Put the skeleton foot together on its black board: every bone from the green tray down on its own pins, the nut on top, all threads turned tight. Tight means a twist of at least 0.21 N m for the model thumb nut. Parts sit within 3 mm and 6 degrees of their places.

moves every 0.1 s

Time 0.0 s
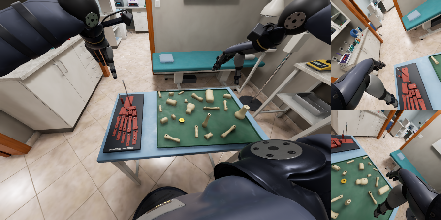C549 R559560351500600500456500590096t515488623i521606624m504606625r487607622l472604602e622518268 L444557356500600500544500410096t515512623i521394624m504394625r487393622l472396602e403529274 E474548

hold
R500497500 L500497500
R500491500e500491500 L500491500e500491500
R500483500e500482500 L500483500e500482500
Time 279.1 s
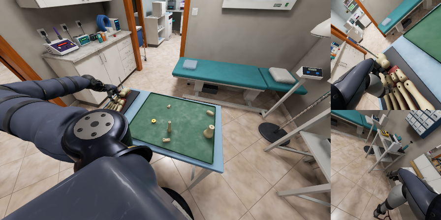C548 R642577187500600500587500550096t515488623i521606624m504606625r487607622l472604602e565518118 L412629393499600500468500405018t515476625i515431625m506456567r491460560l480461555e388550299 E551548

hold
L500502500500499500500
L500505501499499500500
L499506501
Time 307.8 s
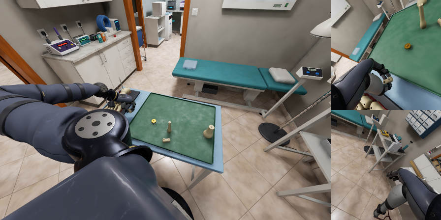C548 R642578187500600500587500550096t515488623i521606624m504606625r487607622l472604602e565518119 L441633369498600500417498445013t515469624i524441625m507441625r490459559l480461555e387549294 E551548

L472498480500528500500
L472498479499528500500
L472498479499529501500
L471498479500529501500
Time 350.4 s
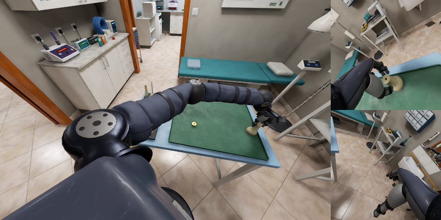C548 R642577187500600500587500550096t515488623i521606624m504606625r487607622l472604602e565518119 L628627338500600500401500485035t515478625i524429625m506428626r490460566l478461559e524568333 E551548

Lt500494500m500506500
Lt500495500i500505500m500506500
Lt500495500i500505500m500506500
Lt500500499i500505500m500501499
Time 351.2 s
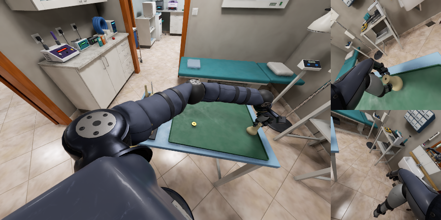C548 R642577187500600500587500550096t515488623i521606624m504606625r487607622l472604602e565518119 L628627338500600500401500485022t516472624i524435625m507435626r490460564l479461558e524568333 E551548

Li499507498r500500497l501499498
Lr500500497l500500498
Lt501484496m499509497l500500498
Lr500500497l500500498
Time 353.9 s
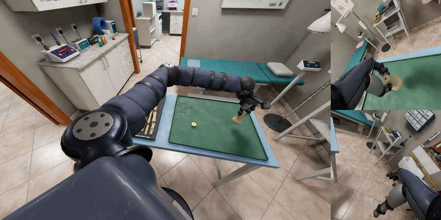C548 R642578187500600500587500550096t515488623i521606624m504606625r487607622l472604602e565518119 L601613349501600500407501464022t516472624i524435625m506435626r491460559l480462556e498559352 E551548

L445483523500487501500
L446482523500488501500
L446482524500488501500
L446483524499487501500
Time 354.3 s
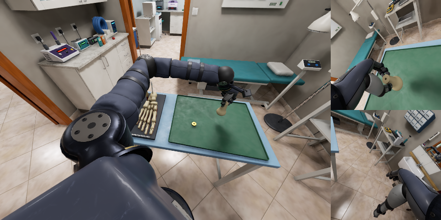C548 R642577187500600500587500550096t515488623i521606624m504606625r487607622l472604602e565518119 L578605359501600501415502447022t516472624i524435625m506435626r491460559l480462556e476554357 E551548

L446483524499487501500
L446482524500487501500e450492499
L446482524500487501500e453492496
L445483524500487501500e454494493
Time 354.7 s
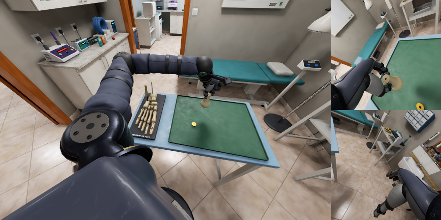C548 R642578187500600500587500550096t515488623i521606624m504606625r487607622l472604602e565518119 L555599369501600501427501431022t516472624i524435625m506435626r491460559l480462556e455552357 E551548

L445483524500488501500e455497490
L446482524500488500500e456497487
L446483523500487500500
L446483523500487501500
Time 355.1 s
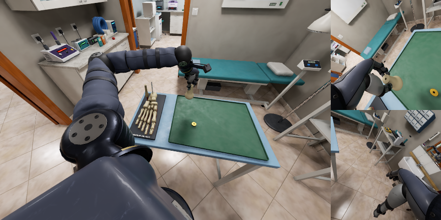C548 R642578187500600500587500550096t515488623i521606624m504606625r487607622l472604602e565518119 L531592379501600501442502419022t516472624i524435625m506435626r491460559l480462556e435551351 E551548

L446483523500487501500
L446483524500487501500
L446483524500488501500
L446482523500488500500
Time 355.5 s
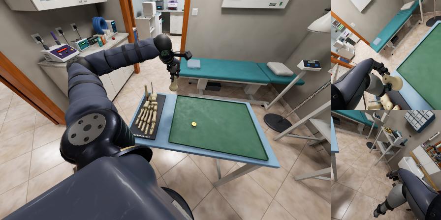C548 R642578187500600500587500550096t515488623i521606624m504606625r487607622l472604602e565518119 L511585387500600501456501410022t516472624i524435625m506435626r491460559l480462556e421552343 E551548

L446482523500487500500
L447483523500487500500
L449484522500488501500
L454487520500489501500e487505489
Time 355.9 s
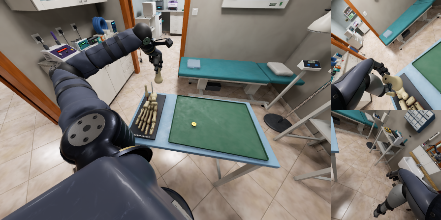C548 R642578187500600500587500550096t515488623i521606624m504606625r487607622l472604602e565518119 L487578397500600501473501404022t516472624i524435625m506435626r491460559l480462556e411553336 E551548

L469500514500492500500e491505491
Re500502499 L484511507500496500500e493505493
L494510503
L499504500
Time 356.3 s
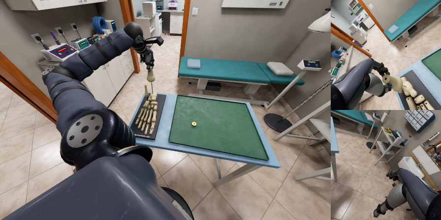C548 R642577187500600500587500550096t515488623i521606624m504606625r487607622l472604602e565518118 L476578402500600501483501401022t516472624i524435625m506435626r491460559l480462556e408554333 E551548

hold
hold
L500501500
L501503500
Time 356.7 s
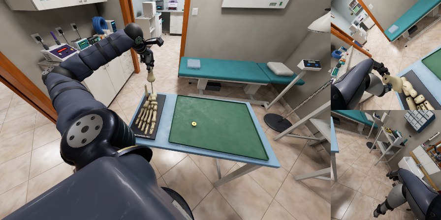C548 R642577187500600500587500550096t515488623i521606624m504606625r487607622l472604602e565518118 L475579402500600501483501402022t516472624i524435625m506435626r491460559l480462556e408554333 E551548

L501504500
L500503500501500500500
L500503499
L500502499
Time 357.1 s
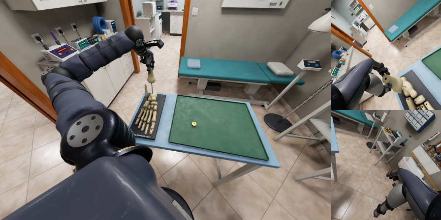C548 R642577187500600500587500550096t515488623i521606624m504606625r487607622l472604602e565518118 L476581402500600502483502402022t516472624i524435625m506435626r491460559l480462556e407554332 E551548

L500502500
L500503500
L500503500
L500502500
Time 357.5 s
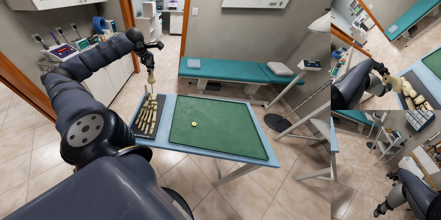C548 R642577187500600500587500550096t515488623i521606624m504606625r487607622l472604602e565518118 L476582402500600502483502402022t516472624i524435625m506435626r491460559l480462556e407554332 E551548

hold
hold
hold
L499502499
L499505499
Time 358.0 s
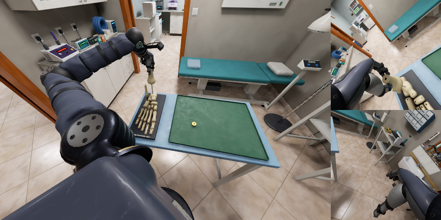C548 R642577187500600500587500550096t515488623i521606624m504606625r487607622l472604602e565518118 L476583402500600502483502402022t516472624i524435625m506435626r491460559l480462556e407554332 E551548

L500506499
L500505500
L500504500
L500503500
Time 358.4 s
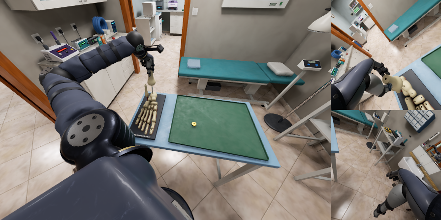C548 R642577187500600500587500550096t515488623i521606624m504606625r487607622l472604602e565518118 L475585402500600502483501402022t516472624i524435625m506435626r491460559l480462556e406554331 E551548

hold
L500500500
hold
hold
L500505500
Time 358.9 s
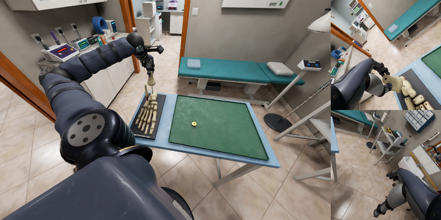C548 R642577187500600500587500550096t515488623i521606624m504606625r487607622l472604602e565518118 L475586402500600502483502402022t516472624i524435625m506435626r491460559l480462556e406554331 E551548

L500510500
L500513500
L500515499
L500518499
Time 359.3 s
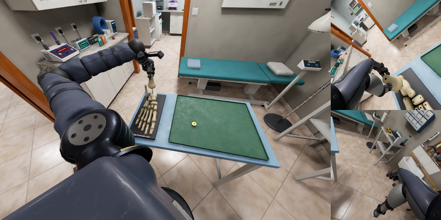C548 R642577187500600500587500550096t515488623i521606624m504606625r487607622l472604602e565518118 L476592402500600502483502402022t516472624i524435625m506435626r491460559l480462556e406554330 E551548

L500520500
L500521500
L500521500
L500521500
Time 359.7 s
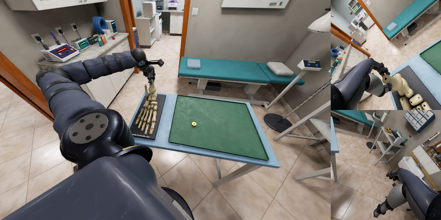C548 R642577187500600500587500550096t515488623i521606624m504606625r487607622l472604602e565518118 L476601402500600501483501402021t516472624i524435625m506435626r491460559l480462556e405554330 E551548

L500519500
L500511499
hold
L500499500
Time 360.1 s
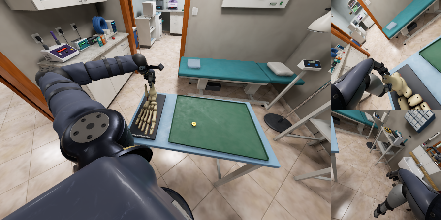C548 R642577187500600500587500550096t515488623i521606624m504606625r487607622l472604602e565518118 L476606402500600502483501402021t516472624i524435625m506435626r491460559l480462556e405554330 E551548

hold
Lt501488497i499505499m500507498l500501501
Lt500496499i500502499m500502499
Lt500501500i500499500m500499500l500499500
Lt500502500i500498500m500498500l500499499
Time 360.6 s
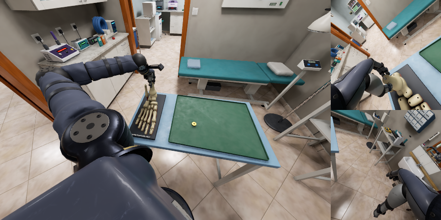C548 R642577187500600500587500550096t515488623i521606624m504606625r487607622l472604602e565518118 L476606402500600502483502402024t516473625i524434625m506434626r491460559l479462557e405554330 E551548

Lt500503500i500497500m500497500
Lt500504500i500496500m500496500
Li500498500m500496500r500500501l501500501
Lt500502500i500499500r500500502
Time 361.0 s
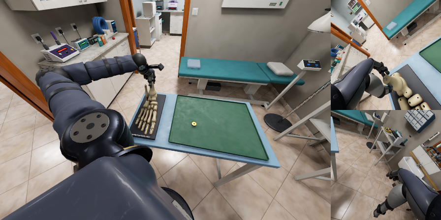C548 R642577187500600500587500550096t515488623i521606624m504606625r487607622l472604602e565518118 L476606402500600502483502402031t516476625i524431625m506430626r491460559l479462556e405554330 E551548

Lm500499499l500500502
L500495500i500499500r500500502
L500490500r500500502
L500487499l500500501
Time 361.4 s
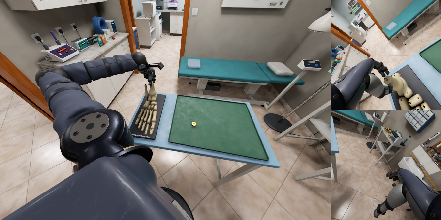C548 R642577187500600500587500550096t515488623i521606624m504606625r487607622l472604602e565518118 L476604402500600502483502402033t516477625i524430625m506429625r491460561l479462558e405554330 E551548

L501486499r499500502
L506488498500499500500r499500502l500499501
L512492496
L518499493500498500500r500500502
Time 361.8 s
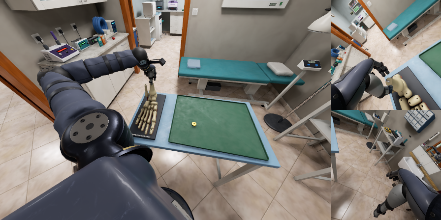C548 R642577187500600500587500550096t515488623i521606624m504606625r487607622l472604602e565518118 L478599401500600502484502401033t516477625i524430625m506429625r490460564l478461559e406554331 E551548

L523506491499497500500r500500502
L528511489499496500500r500500502
L534514487500496500500
L541517483500495500500
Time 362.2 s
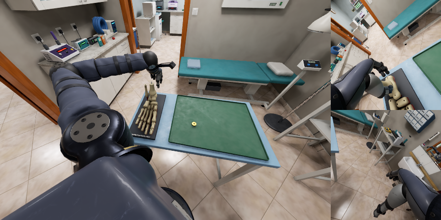C548 R642577187500600500587500550096t515488623i521606624m504606625r487607622l472604602e565518118 L490603397500600501489501401033t516477625i524430625m506429625r490460566l478461559e413553338 E551548

L547519480500494500500
L549520476500494500500e541500528
L548521472500494500500e544499526
L545522468500494500500e545501523
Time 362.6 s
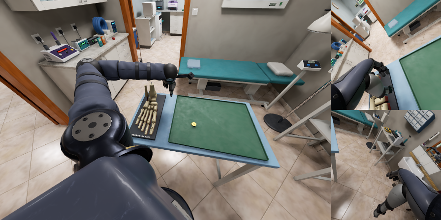C548 R642578187500600500587500550096t515488623i521606624m504606625r487607622l472604602e565518118 L510613387500600501498501400033t516477625i524430625m506429625r490460566l478461559e430554349 E551548

L542522465499494500500e547505519
L539522462499494500500e549507516
L537523459499494500500e550507513
L535523457500495500500
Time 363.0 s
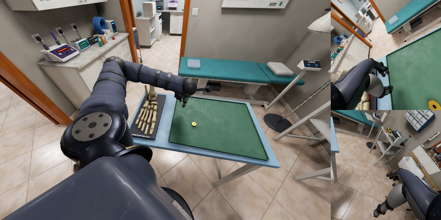C548 R642577187500600500587500550096t515488623i521606624m504606625r487607622l472604602e565518118 L528622371500600500507500400033t516477625i524430625m506429625r490460566l478461559e451556356 E551548

L534522457500495500500
L532521459499495500500
L528520463499495500500
L519520474
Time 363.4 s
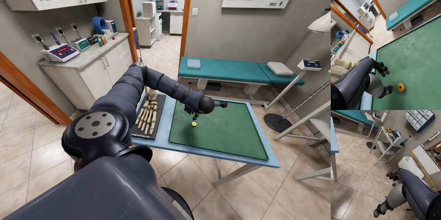C548 R642577187500600500587500550096t515488623i521606624m504606625r487607622l472604602e565518118 L541631353500600500514500401033t516477625i524430625m506429625r490460566l478461559e472563357 E551548

L510519486500498500500e520508497
L503512495e509504498
hold
hold
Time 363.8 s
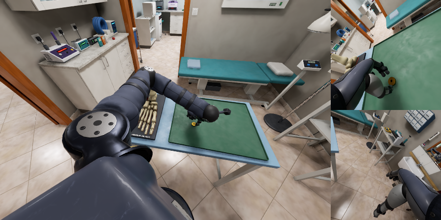C548 R642578187500600500587500550096t515488623i521606624m504606625r487607622l472604602e565518118 L544636350500600500516500401033t516477625i524430625m506429625r490460566l478461559e478566356 E551548

L500500500
L500501500t499503500i500497500m500497500
L500506501
L500511501
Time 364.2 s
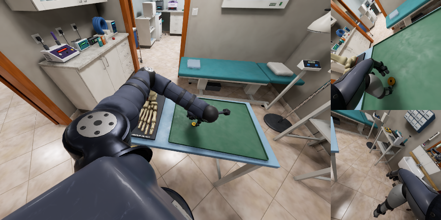C548 R642578187500600500587500550096t515488623i521606624m504606625r487607622l472604602e565518119 L544637350500600500516500401037t515479625i524428625m506427625r490460566l478461559e477567356 E551548

L500513500t500501500
L499512500
L500511500
L500509500
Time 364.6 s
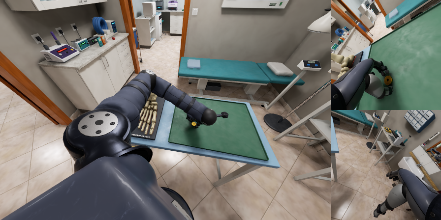C548 R642578187500600500587500550096t515488623i521606624m504606625r487607622l472604602e565518118 L544643350500600500516500401039t515480625i524427625m506426625r490460566l478461559e478569355 E551548

L500505500
hold
L499500500
hold
hold
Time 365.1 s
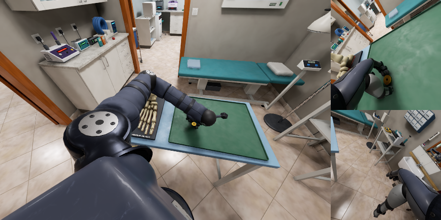C548 R642578187500600500587500550096t515488623i521606624m504606625r487607622l472604602e565518118 L544644350500600500516500401039t515480625i524427625m506426625r490460566l478461559e478570355 E551548

L500500500
Lt500494500i500504500m500505500
hold
Li500504500
Lt500495500i500504500m500505500
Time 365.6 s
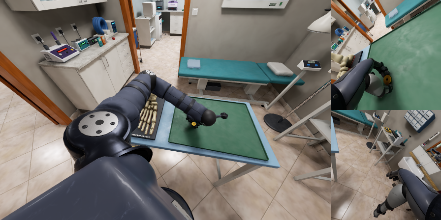C548 R642578187500600500587500550096t515488623i521606624m504606625r487607622l472604602e565518119 L544644350500600500516500401029t515475625i524431625m506431625r490460566l478461559e478570355 E551548

Lt500495500i500504500
Lt500495500i500504500m500505500
Lt500500499i500505500m501500500
Lt500494498i499502499m500503499
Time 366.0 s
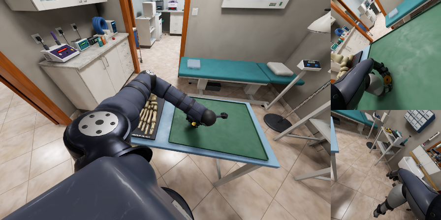C548 R642578187500600500587500550096t515488623i521606624m504606625r487607622l472604602e565518118 L544644350500600500516500401025t515474625i524434626m507434626r490460566l478461559e478570355 E551548

Lt501487496i499505498m500505497r500500497l501500498
Lt502480495i498506498m499508497
Lt502482495i499507498r500500497l501499497
Li499508498r500500497
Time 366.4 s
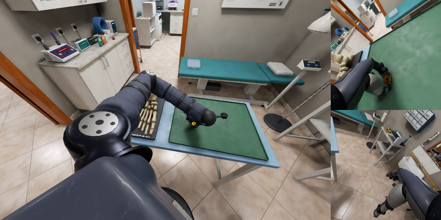C548 R642578187500600500587500550096t515488623i521606624m504606625r487607622l472604602e565518118 L544644350500600500516500401022t515470624i524433625m506434625r490460562l479460556e478570355 E551548

Lt502485496l501500498
Lr500500497l500500498
hold
Lr500499498l501501501
Lt501484495
hold
Ll501501501
